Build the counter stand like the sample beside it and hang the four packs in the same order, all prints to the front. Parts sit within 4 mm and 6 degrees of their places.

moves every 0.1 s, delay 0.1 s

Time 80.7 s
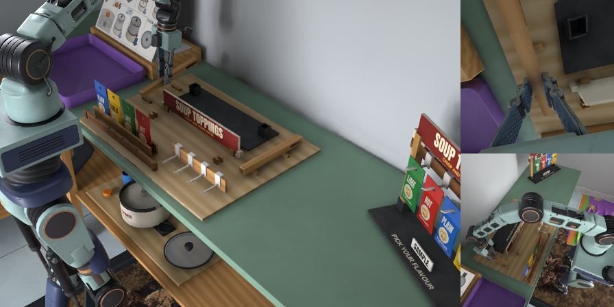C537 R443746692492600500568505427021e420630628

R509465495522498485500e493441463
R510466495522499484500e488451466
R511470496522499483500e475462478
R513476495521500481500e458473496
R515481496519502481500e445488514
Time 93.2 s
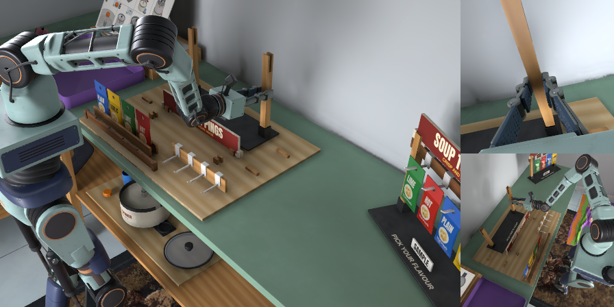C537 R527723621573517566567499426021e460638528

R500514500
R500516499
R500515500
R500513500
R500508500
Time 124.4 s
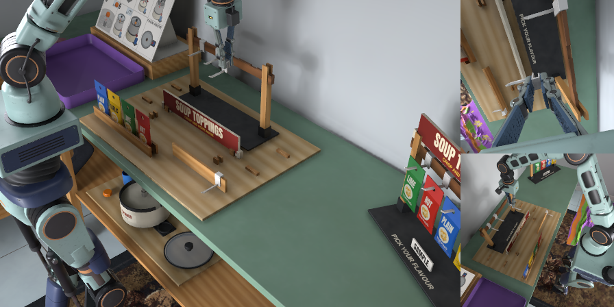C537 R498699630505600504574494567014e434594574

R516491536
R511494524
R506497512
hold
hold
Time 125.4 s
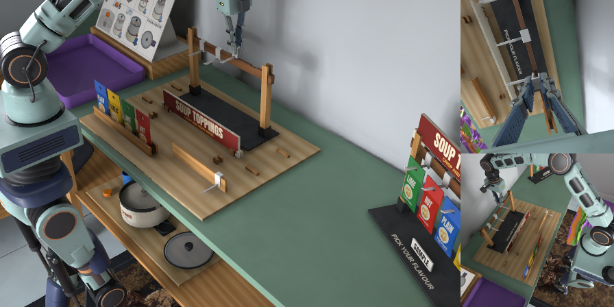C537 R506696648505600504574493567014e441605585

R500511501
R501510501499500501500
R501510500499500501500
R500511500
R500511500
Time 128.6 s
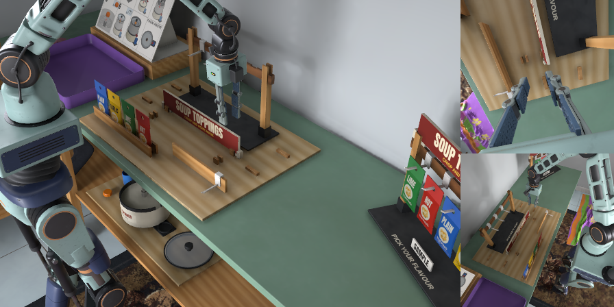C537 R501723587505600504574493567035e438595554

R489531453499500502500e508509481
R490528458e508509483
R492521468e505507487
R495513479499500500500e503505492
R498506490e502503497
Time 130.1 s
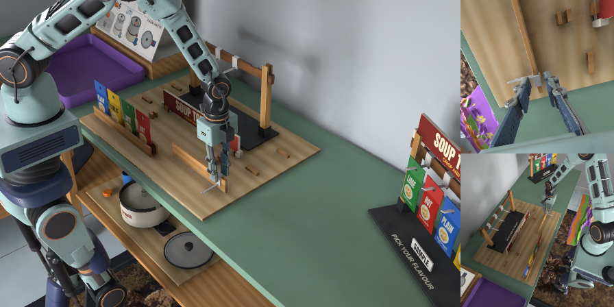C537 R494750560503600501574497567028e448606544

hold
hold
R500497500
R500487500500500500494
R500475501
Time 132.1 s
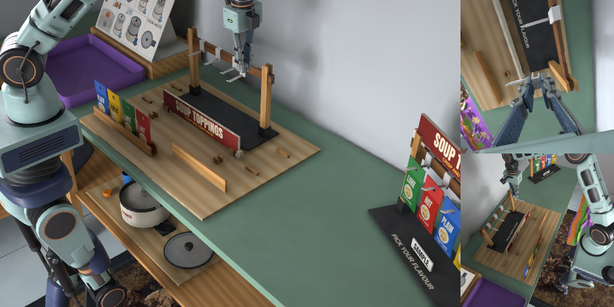C537 R513696622504600504574494567014e441600570

R513496524
R507498511
hold
hold
hold
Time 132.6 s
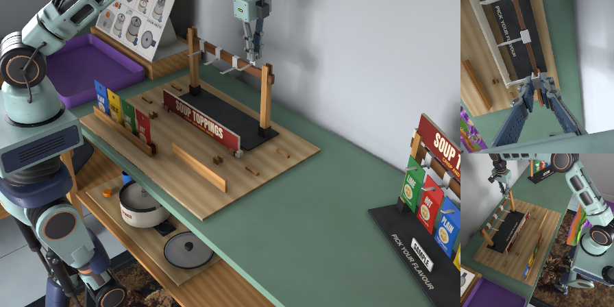C537 R519694633506600504574493567014e445607578

R500503501
R500507501
R501511501499499501500
R501512500
R501512500499500501500
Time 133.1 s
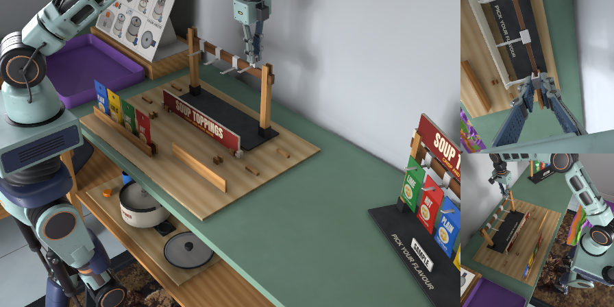C537 R519697633506600504574493567014e446609579

R500510501499500501500
R500510501499500501500
R500511500
R500510500e506506499
R500509500500500501500
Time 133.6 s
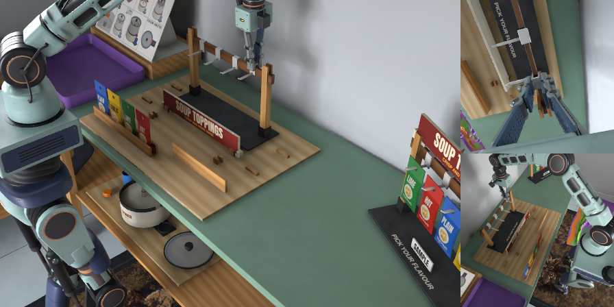C537 R519703634504600502574496568014e448612581

R501506500
R500502500500500500500
hold
hold
R500501500500500500516
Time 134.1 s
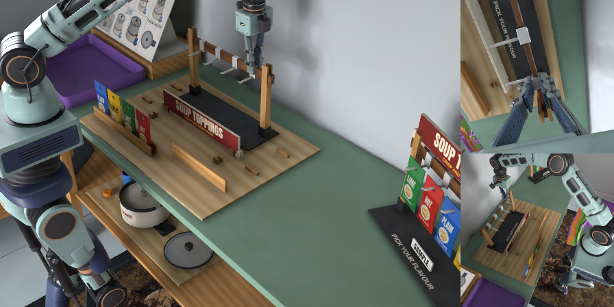C537 R519706633503600502574496567014e449614580

hold
hold
hold
hold
hold
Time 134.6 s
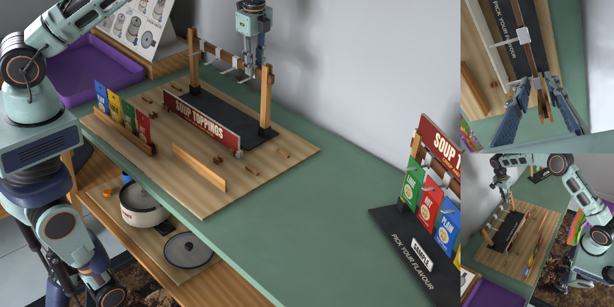C537 R519706633503600502574496567030e449614580

R500498500
R500489500501500499500
R498477500502500497500
R491467498504500496500
R481465496504500496500
R465479494
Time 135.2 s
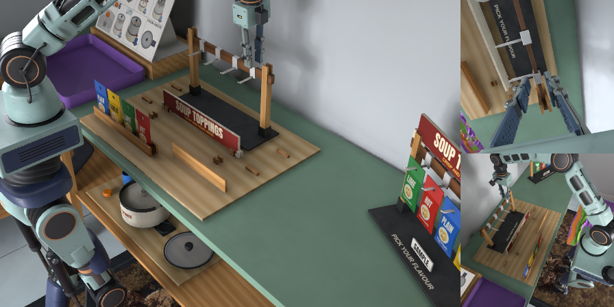C537 R518697633507600506573491567030e445606577

R452497494
R447512493499501502500
R447521493498501503500
R451534495497500503500e489491500
R459544498497500503500
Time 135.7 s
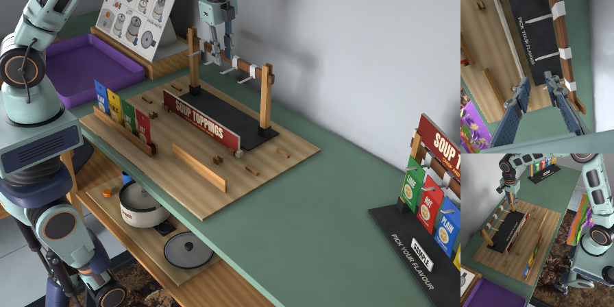C537 R493696630508599506574490567030e429589571

R473553502498500504500
R483556505498500504500
R488554505
R491547505499500501500
R494535504499500501500e515519512
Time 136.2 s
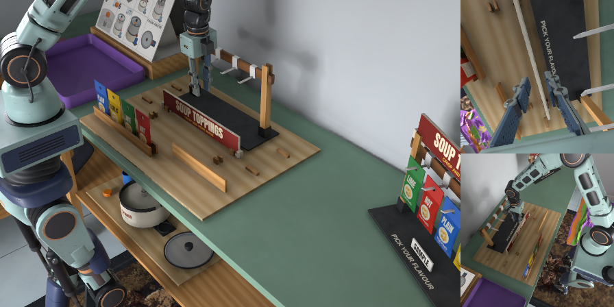C537 R479725631503600502574497567030e435596579

R496523503
R498511501
R499503500500500500500
hold
hold
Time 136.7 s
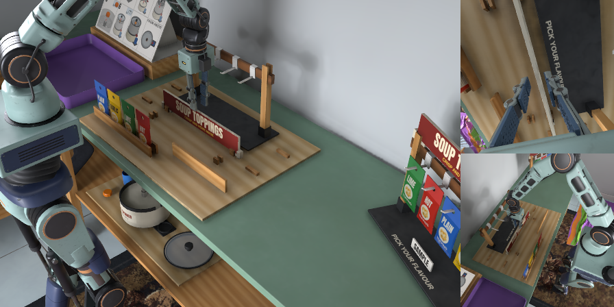C537 R477736632502600501575498567030e439602583

R500510500500500500491
R500520500
R500527500
R500530499
R500526500
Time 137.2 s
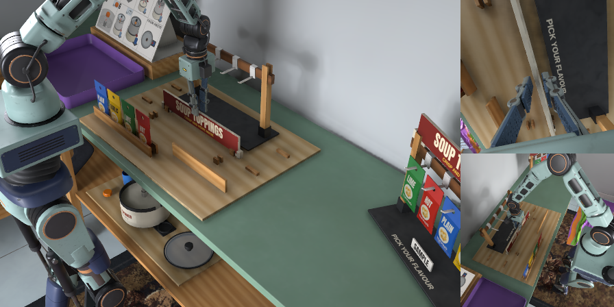C537 R477744632501600501575498567021e442607586

R500519500500500500478
R500510500
hold
hold
R500498500
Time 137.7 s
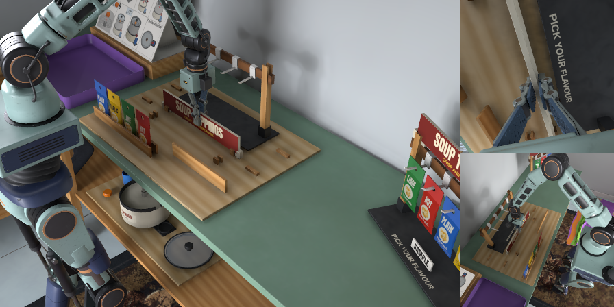C537 R477752632501600501574499567007e444612589

R500488500
R500474500
R499458502e487475485
R497446504e481470483
R495440507500500499500e476468484
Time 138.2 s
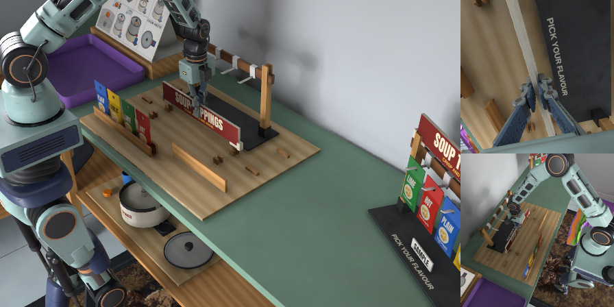C537 R477742633502600501575498567007e441605585

R493439509
R494438510500499499500
R497439512500499499500
R507441517500500499500
R518447521500500499500
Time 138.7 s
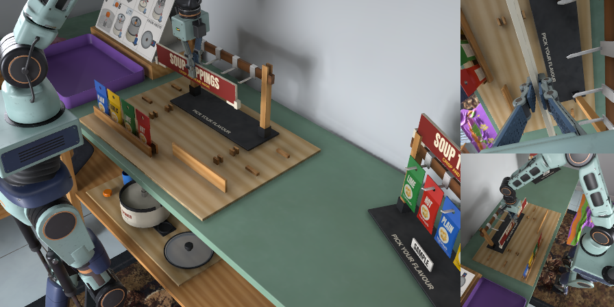C537 R474708638504600502574495567007e426589578

R532456527500500499500e510509508
R541466528500500498500e520520515
R542475526
R536482523501500498500
R525491516
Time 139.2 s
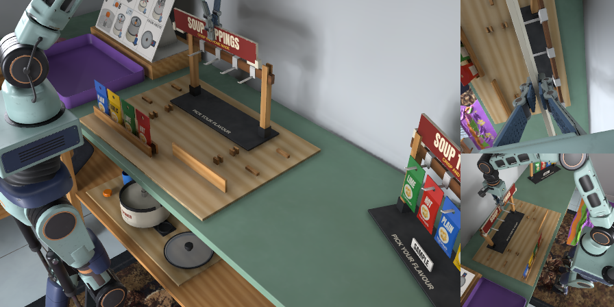C537 R490685651506600502574495567007e431595584

R515499509
R507502503
hold
hold
hold
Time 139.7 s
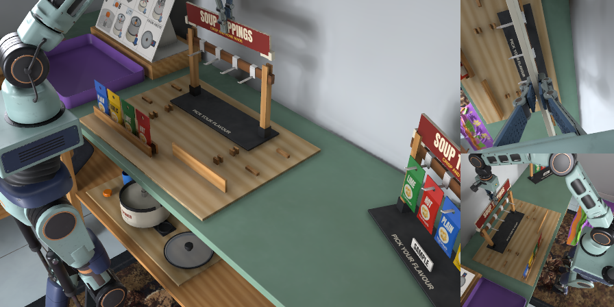C537 R498683656508600502574493567007e435601588

R500504501499500500500
R500507502
R500509502499500501500
R500508501499500502500
R501508499
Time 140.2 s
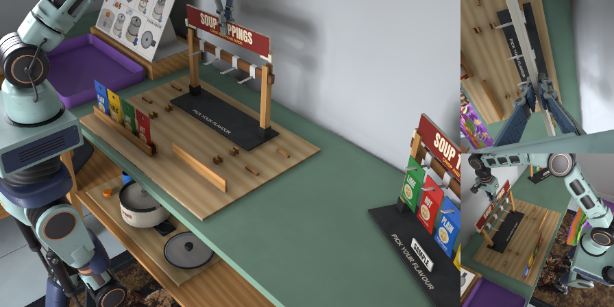C537 R498685656507600501574494567007e436603590

R502507498499500501500
R502508498
R501508500500500501500
R500508500501500501500
R500508500501500502500
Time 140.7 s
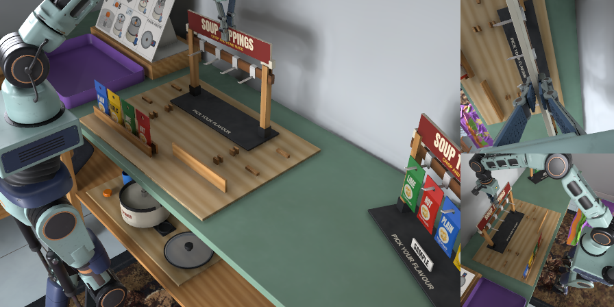C537 R499690656505600500574497567007e438605591

R503508502500500503500
R505508504499500504500
R504506504
R501502501499500500500
hold
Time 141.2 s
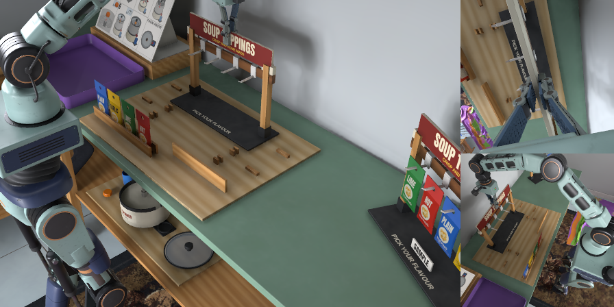C537 R500694657500600500574501567007e441611593

hold
R501502500500500500517
hold
R500502500
hold
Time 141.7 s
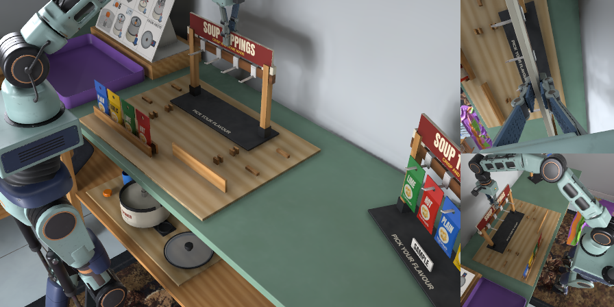C537 R500694657500600500574500567011e441611593

R500498499
R500488499501500498500
R499477499502500497500
R496465498504500496500
R492463496504500496500
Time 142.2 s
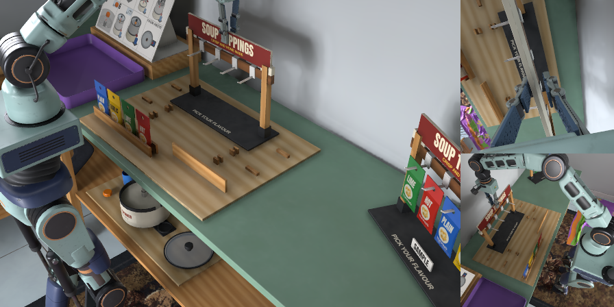C537 R500689657502600501574498567024e439608592

R481476491503500497500e482470479
R469496486e479470477
R459511480e475470478
R451518476499500501500e472472479
R448522474498500502500
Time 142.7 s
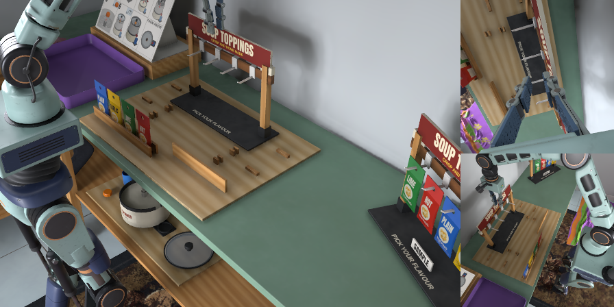C537 R487681651507600506574491567024e427591580

R447525474
R450526474498501502500
R451529473498501503500
R451532474
R454533475499500502500
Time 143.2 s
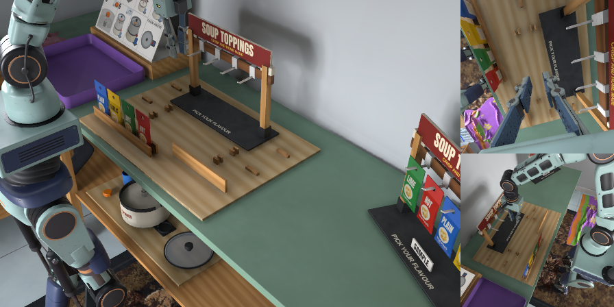C537 R459695636505600503575494566024e412580573

R454534474498500502500
R456535475498500502500e495498499
R460533477
R465530479499500502500
R473522485
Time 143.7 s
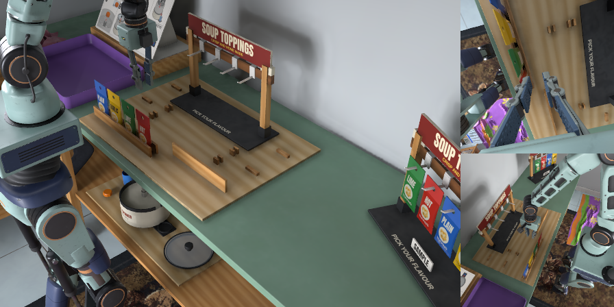C537 R435714623503600501575497566024e406577572

R483514490
R491507495
hold
hold
hold
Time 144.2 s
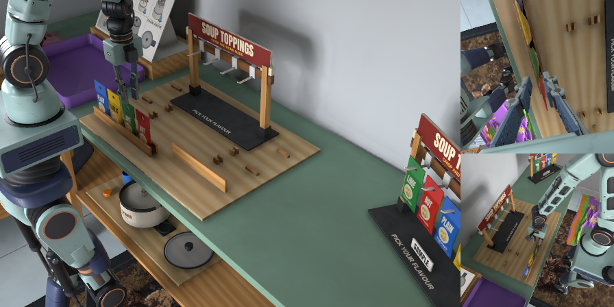C537 R426722618502600501575498566024e405578574

hold
R500507500500500500492
R500514500
R500519501
R500521500
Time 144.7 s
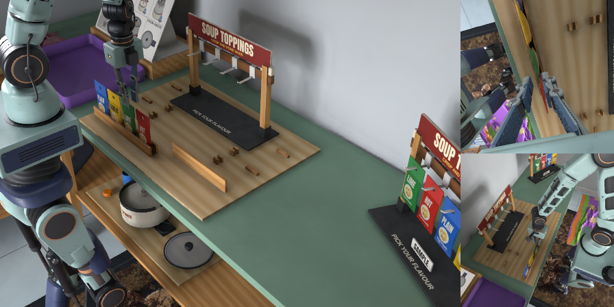C537 R426725618501600501575498567017e408579576

R499519500499500500500
R499513500499500500484
R500506501
hold
hold
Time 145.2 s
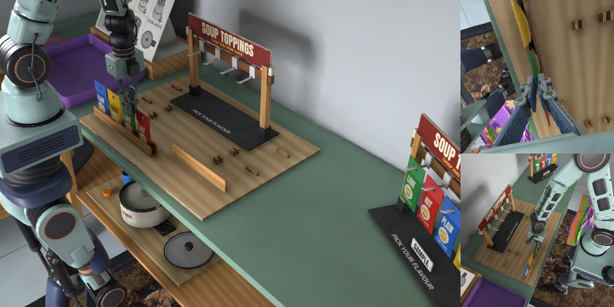C537 R426733618501600500575499566002e413583583

R500498500
R500488500
R501475500
R503462502
R509455508
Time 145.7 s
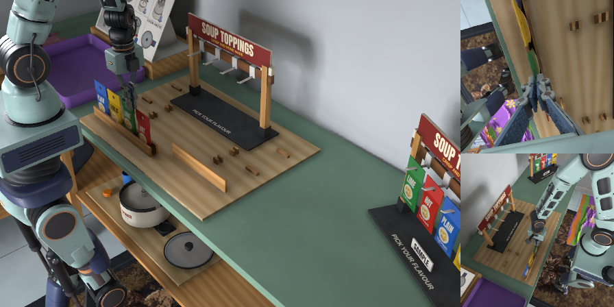C537 R426729618501600500575499567001e409580579

R522462520501500500500e494494484
R536474533501499500500
R543488541501499500500
R545496546
R544500548
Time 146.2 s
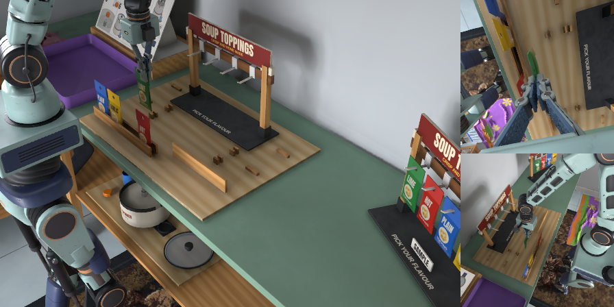C537 R440710631501600501574498567001e410579574

R542502547501500498500
R541502545502500498500e528527524
R537502540e525526521
R528501529e517521516
R519501519e510514511
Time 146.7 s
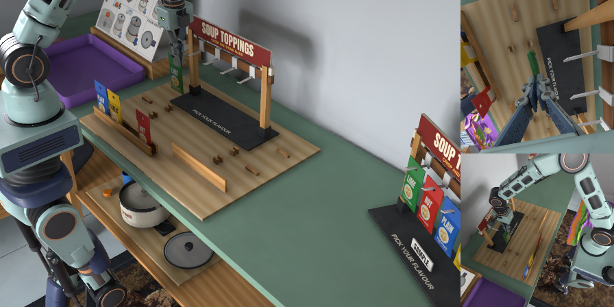C537 R460711653502600501574497567001e426594588

R509500509e504506505
Re501501501
hold
hold
R501501503
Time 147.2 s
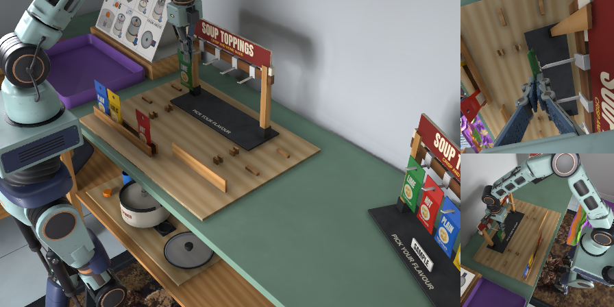C537 R467711660503600502574496567001e429597591

R503501506500500499500
R505501507
R505501506
R506502505
R506503504
